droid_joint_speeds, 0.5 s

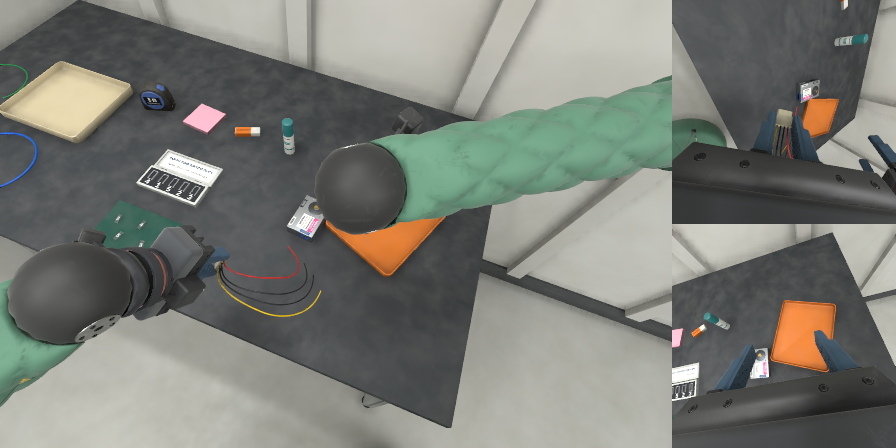R joints 114 28 -95 119 -105 107 122, 688 -35 1047, 56 -37 -74, -58 -82 -4, 82. L joints 92 69 -75 133 -90 68 98, 626 225 993, 42 -42 -81, 39 -72 58, 22. Torso joints 485. Camera 388 125 1473, 48 -17 -86, -23 -97 6

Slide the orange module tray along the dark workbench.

[0.02, -0.35, -0.36, -0.23, 0.06, -0.27, 0.26, 0.25, -0.05, 0.28, 0.11, -0.25, 0.72, -0.11, -0.33, 1.00, -0.001]
